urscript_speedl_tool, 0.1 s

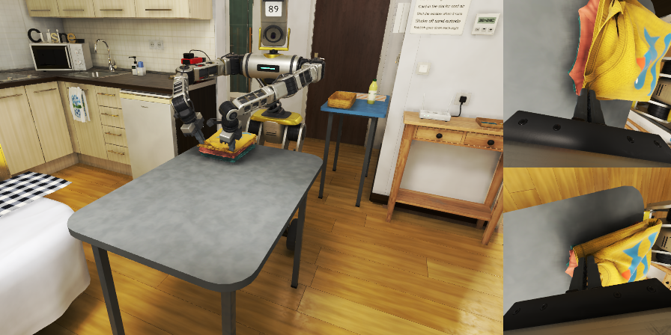R -219 472 1343, 34 89 32, 35 -43 83, 4. L -75 473 1260, 3 89 46, 41 -43 80, 3. Base. Camera 545, 1 41 91, 100 -2 0

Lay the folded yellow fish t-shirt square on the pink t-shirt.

speedl(in_tool([-0.005, 0.000, 0.002, -0.05, 0.00, 0.01]), a=5) # right
rq_move(242) # right
speedl(in_tool([-0.005, 0.001, -0.001, 0.00, 0.00, 0.00]), a=5) # left
rq_move(245) # left
set_base([0.000, 0.000, 0.00])
